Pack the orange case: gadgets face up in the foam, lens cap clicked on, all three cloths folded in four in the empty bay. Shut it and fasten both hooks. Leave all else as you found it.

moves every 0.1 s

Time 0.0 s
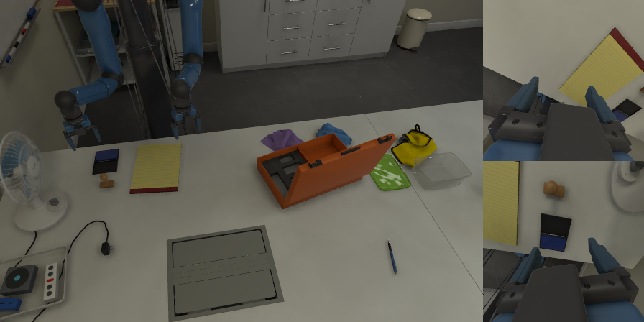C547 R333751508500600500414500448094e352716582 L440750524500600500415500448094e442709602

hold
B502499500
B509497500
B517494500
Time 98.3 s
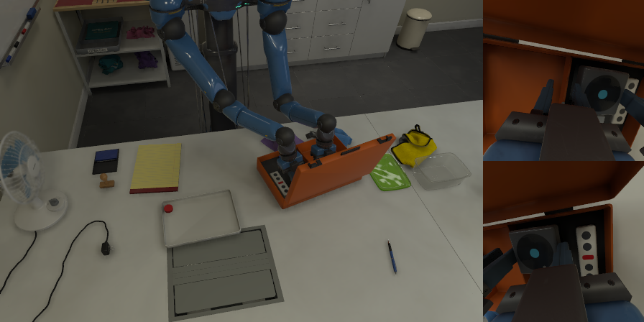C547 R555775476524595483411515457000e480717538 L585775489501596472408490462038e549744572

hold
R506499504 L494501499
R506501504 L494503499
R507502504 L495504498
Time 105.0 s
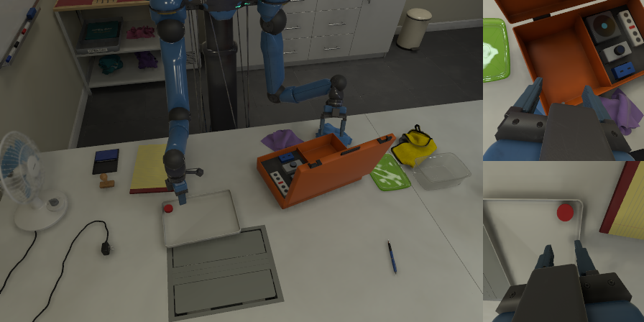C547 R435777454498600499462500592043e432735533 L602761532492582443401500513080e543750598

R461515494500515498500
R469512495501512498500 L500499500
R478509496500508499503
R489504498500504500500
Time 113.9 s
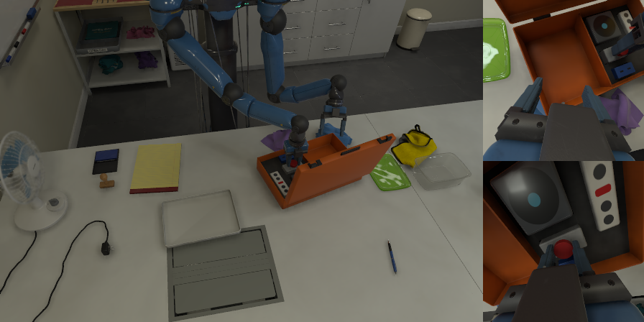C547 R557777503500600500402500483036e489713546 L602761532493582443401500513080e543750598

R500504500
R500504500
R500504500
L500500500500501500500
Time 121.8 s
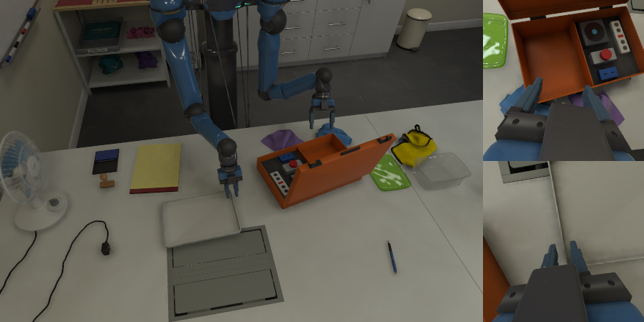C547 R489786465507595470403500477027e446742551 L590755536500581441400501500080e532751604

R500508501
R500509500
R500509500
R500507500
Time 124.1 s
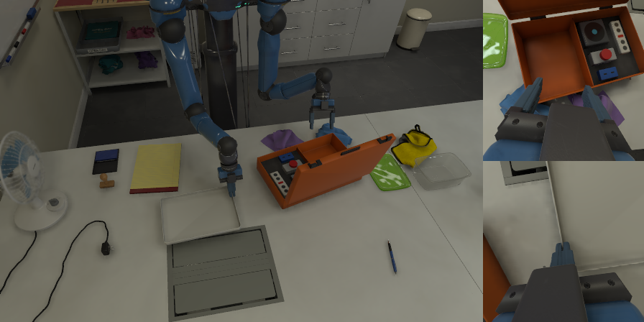C547 R489783465506595468403499477002e446742551 L590755536500581441400501500080e532751604

R499488500499501502500
R500488500
R500490500
R500493500499500501500
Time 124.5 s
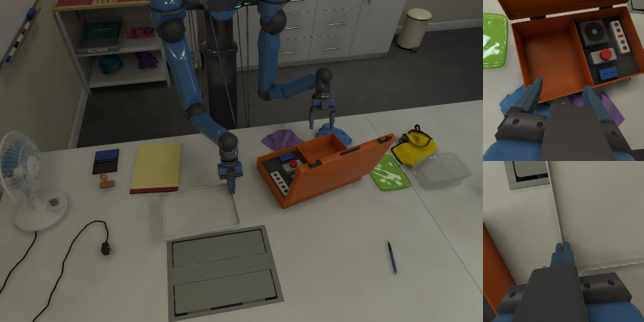C547 R489779465505595468403497478002e447742551 L590755536500581441400501500080e532751604

R500496500
R500498500
hold
hold
B500498500
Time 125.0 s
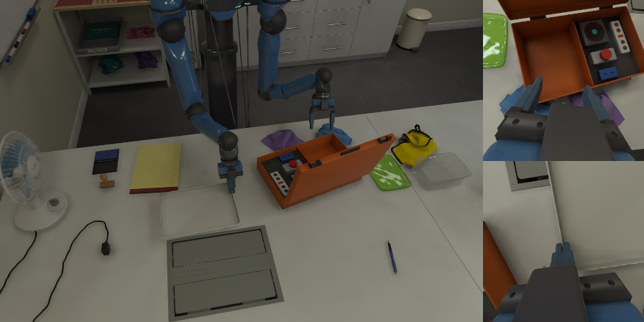C547 R489778465505594468403497478002e447742550 L590755536500581441400501500080e531751604

B500491500
B500480500
B500470500
B501461500
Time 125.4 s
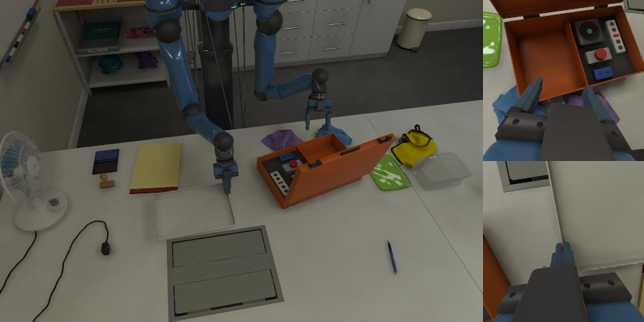C547 R482778463504594467403496478002e440742549 L584755535500581441400500500080e524751602

B501453500
B500447500
B500443500
L499499500500499500500 B501440500
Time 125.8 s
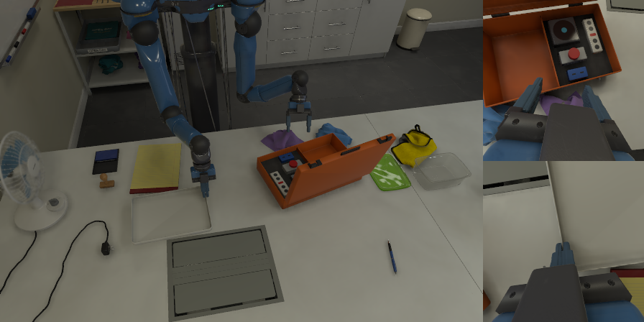C547 R462778460504595468403497478002e417742545 L563755532500581441400500500080e501751598

B501438500
B500438500
B500441499
B501444499
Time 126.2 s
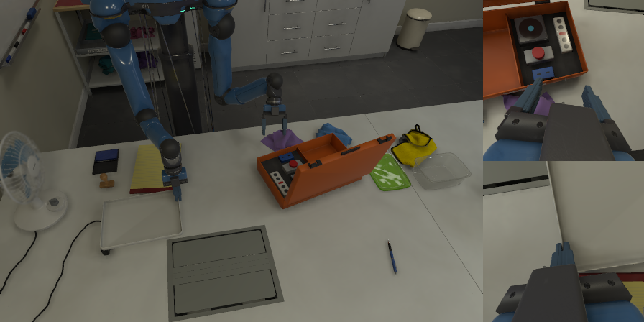C547 R431778454505595468402497478002e390742541 L532755526501581441400501500080e474751594

B501449500
B500456501
B500464500
B500473500
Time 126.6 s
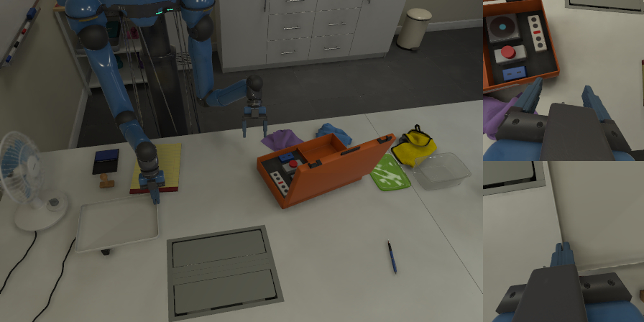C547 R411778451505595468402497478002e370742537 L512755522501581441400501500080e454751590

B500482500
B500492500
hold
hold
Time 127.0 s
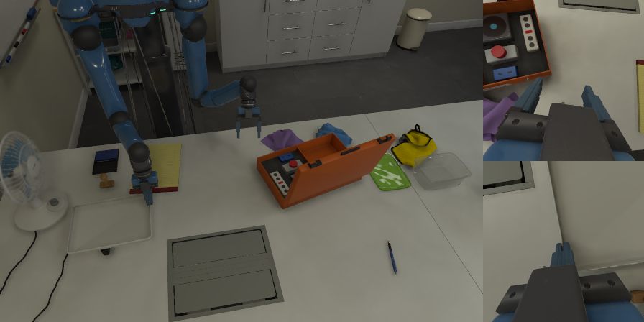C547 R406778450505594468402497478002e365742536 L507755522501581441400501500080e449751589

R498499496 B500499500
R493499489
R487499480
R483499473499499501500
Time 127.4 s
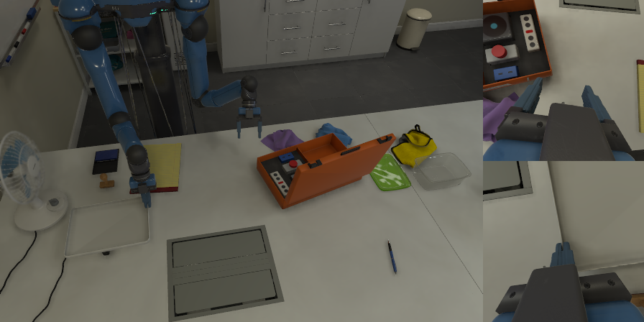C547 R404778445505595468403497478002e365740533 L508755522501581441400500500080e449751589

R482499470499499501500
R482499468
R482499468499500501500
R481498468499499501500
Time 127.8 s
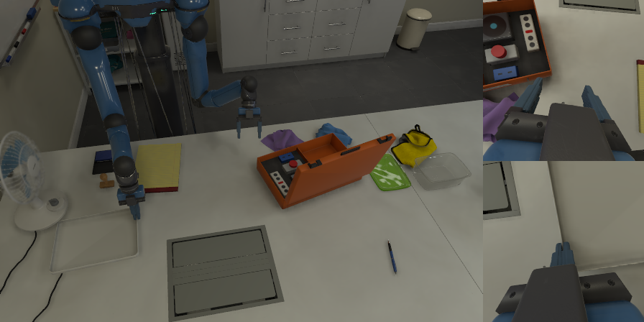C547 R396778431505595468403497476002e363735523 L508755522500581441400500500080e449751589

R480498468
R480499468
R481499469499500501500
R480498470499499501500
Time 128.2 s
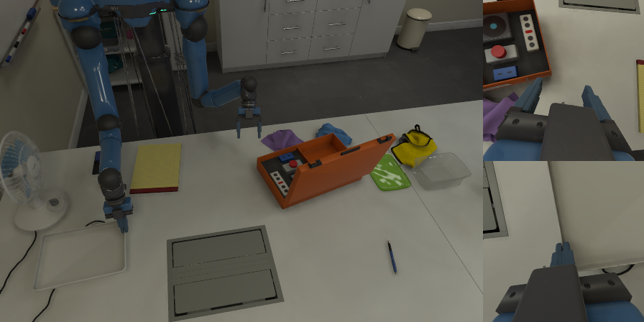C547 R387778417505595468403497475002e361728512 L507755522501581441400500500080e449751589

R477498474
R472498479
R468498485499500501500
R465498489
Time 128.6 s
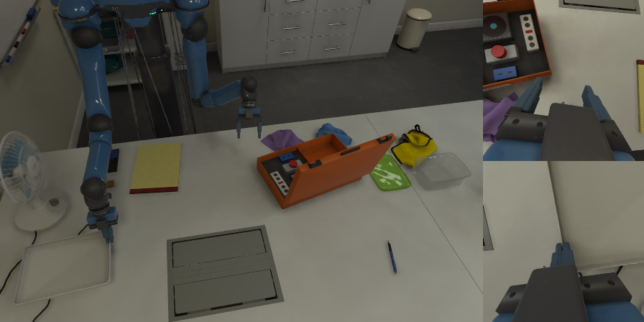C547 R377778408506595468403497474002e357721504 L508755522500581441400500500080e449751589

R464499491499500501500
R463499491
R463499491
R464499492499500501500
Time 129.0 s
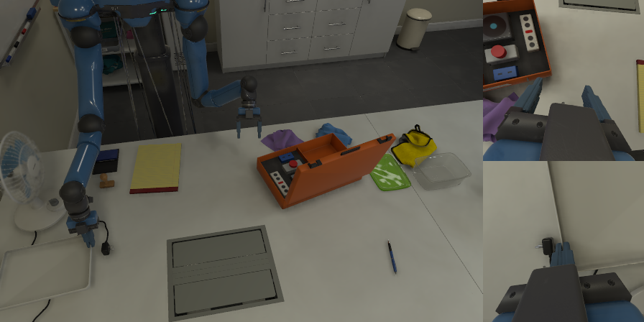C547 R361778403506594468404497474002e349719501 L508755522500581441400500500080e449751589

R464498492499499501500
R464498491
R465499491
R468499492
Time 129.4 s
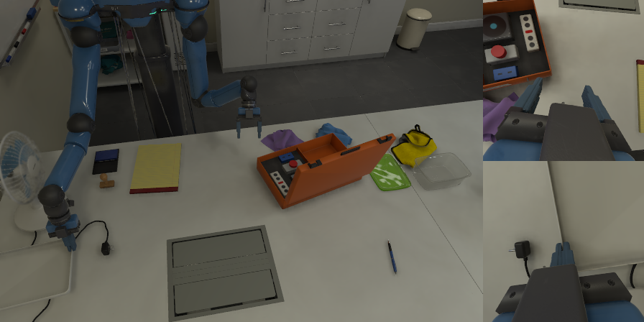C547 R343778399506594468404497473002e342714497 L508755522501581441400500500080e449751589

R476499494
R484498497
R493498498
hold
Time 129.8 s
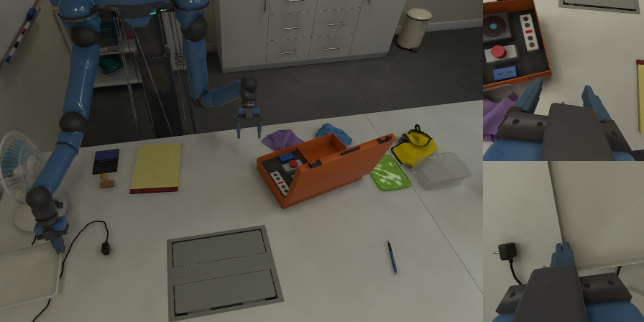C547 R335778397506594467404497473002e338710495 L507755522501581441400500500080e449751589

R500499500
hold
R500500500500499501500
R500505500e500503499 L500505500e500505500
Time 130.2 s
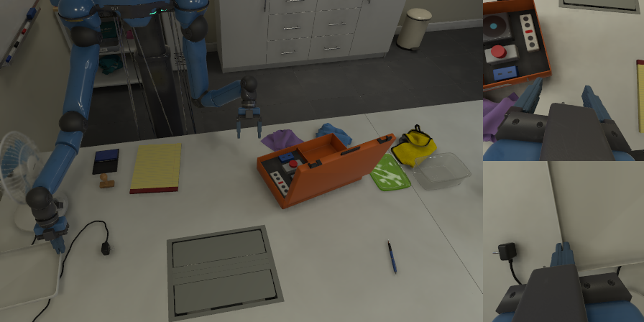C547 R335778397506595468404496472002e338710495 L508755522501581441400500500080e449751589

R500512500e500513500 L500513500e500514500
R500518500e500520501 L500519500e499519500
R500520499e500520500 L500521500e499520501
R500516499e500521501 L500518501e501520500
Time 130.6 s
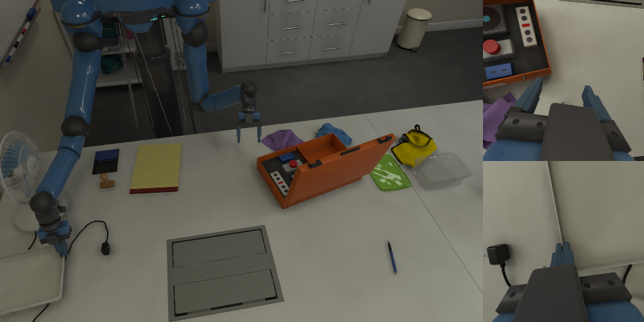C547 R335786397506595468404496472002e338716494 L507763521500581441400500500080e448758590

R500509500e500516501 L500510501e502514499
hold
hold
hold
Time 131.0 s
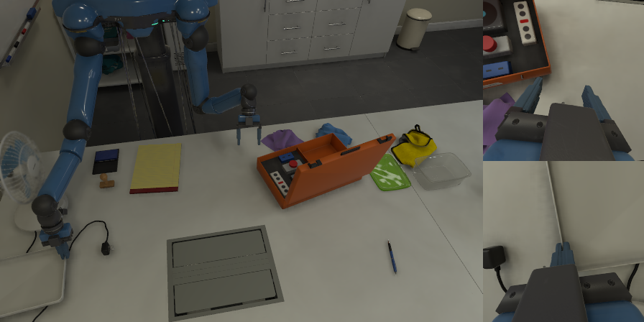C547 R335788397506595468404496472002e338720495 L508765522501581441400500500080e449762589

hold
hold
R499501500500500500500
R500502501
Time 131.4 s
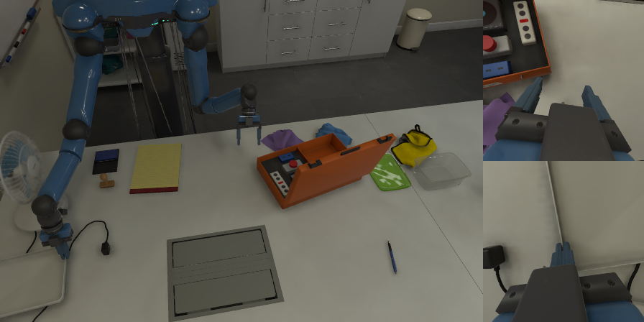C547 R335789397506595469404497472002e338719494 L507765522500581441400500500080e449762589

R500503500500500500500
R500504501501500499500
R500503500501499499500
R500503500501499500500
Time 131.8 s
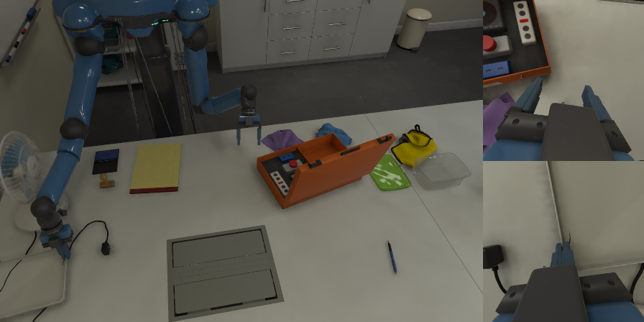C547 R335791397508595471404499471002e337717492 L507765522501581441400500500080e449762589

hold
hold
hold
R500500500500500499522
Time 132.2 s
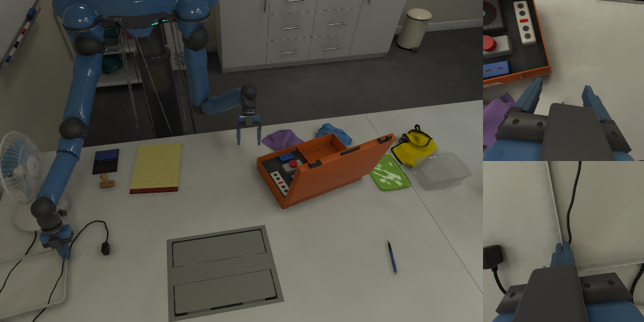C547 R335791397508595471404499471002e337715492 L507766522501581441400500500080e449762589

hold
hold
hold
hold
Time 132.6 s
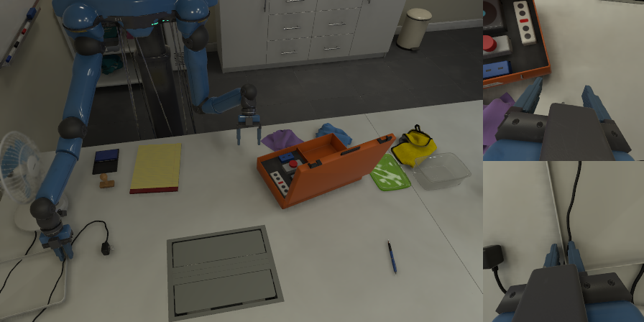C547 R335791397509595471404500471024e337714491 L507765522501581441400500500080e449762589

hold
hold
hold
R500498500 L500498500
R500493500e501494500 L500493500e500494500
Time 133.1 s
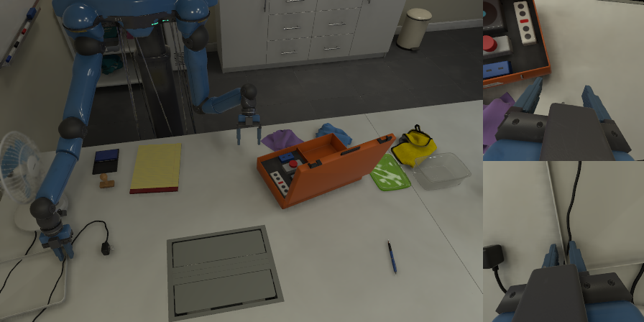C547 R335790397509595471404500471024e337715491 L507765522501581441400500500080e449762589

R500486500e500486500 L500486500e500486500
R500478500e501483501 L500480500e501481500
R500474501e501485503 L500475501e503480498
R500475501e501484502 L500475501e502480499
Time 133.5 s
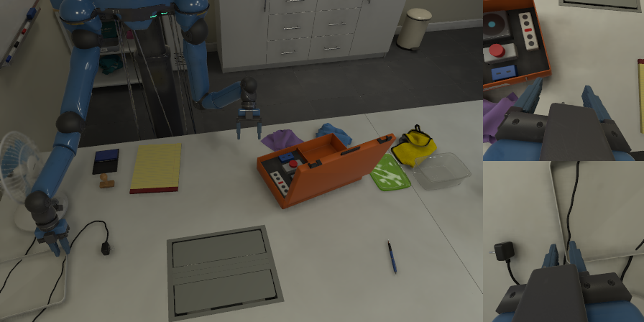C547 R335780397509595471404500471024e337708492 L507755522501581441400500500080e450754589

R500479500e500480500 L500479500e500480500
R500482500e500479500 L500481500e500480500
R500481500e500480500 L500481500e500480500
R500481501e500480500 L500481500e500480500
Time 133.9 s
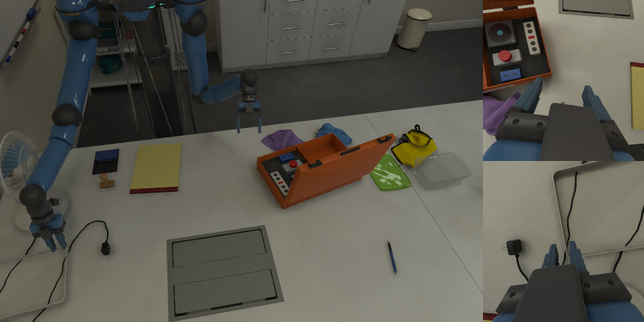C547 R335772397509595471404500471024e337700492 L507746522500581441400500500080e450745589

R500480501e500480500 L500480500e500480500
R500480500e500480500 L500480500e500480500
R500481500e500480500 L500481500e500481500
R500481500e500480500 L500481500e499481500
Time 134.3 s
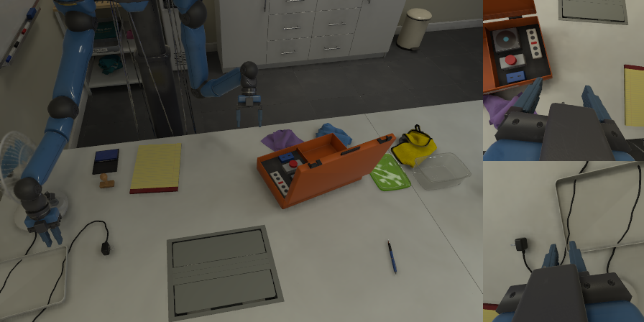C547 R335763397509595471404500471024e337691492 L507738522500581441400500500080e450736589

R500484500e500478499 L500484500e497480502
R500490500e500480498 L500491500e496484502
hold
hold
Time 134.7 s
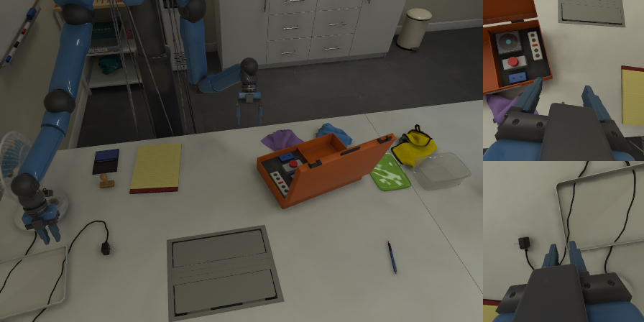C547 R335760397509595471404500471024e337683491 L507734522500581441400500500080e449730589

L500499500
hold
hold
R504499507500499500504 L500501501500500500496
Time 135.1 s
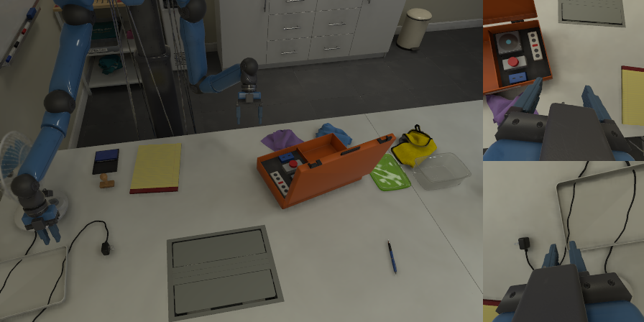C547 R336759397509595471404500471024e337683491 L508734522501581441400500500080e449730589

R508498514500498500508 L500502502501501500492
R513498522500498500500 L500504503
R517497528499497500509 L500506504501501500495
R520497534499496500500 L499507505501501500500
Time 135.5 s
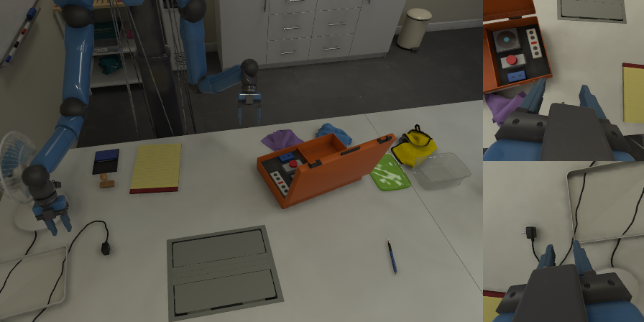C547 R342759408510595471406500467037e340700503 L507737523500582442400500501068e448730590

R523496539500495500504 L499508505502502500496
R525496542500494500500 L500508505502502500500
R525496542500495500504 L500508505502502500496
R525496541500495499500 L500509504502502500500
